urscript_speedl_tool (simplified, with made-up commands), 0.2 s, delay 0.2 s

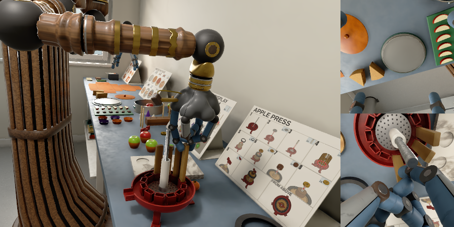R 75 278 628, -5 99 12, 47 -8 88, 0, tips 0 34 120, 17 -2 181, -2 18 181, 18 0 147. L -320 192 1822, 0 100 0, 72 0 -69, 195, tips 0 110 179, 110 0 179, 0 -110 179, -110 0 179. Base. Camera 479, 3 28 96, 100 -9 0

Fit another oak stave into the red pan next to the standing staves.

right: speedl(in_tool([-0.002, 0.001, 0.002, 0.00, 0.00, 0.00]), a=5)
right: rq_move(255)
right: set_thumb([0.000, 0.000, 0.000])
right: set_index([0.000, 0.000, 0.000])
right: set_middle([0.000, 0.000, 0.000])
right: set_ring([0.000, 0.000, 0.000])
left: speedl(in_tool([0.000, 0.000, 0.000, 0.00, 0.00, 0.00]), a=5)
left: rq_move(0)
left: set_thumb([0.000, 0.000, 0.000])
left: set_index([0.000, 0.000, 0.000])
left: set_middle([0.000, 0.000, 0.000])
left: set_ring([0.000, 0.000, 0.000])
set_base([0.000, 0.000, 0.00])
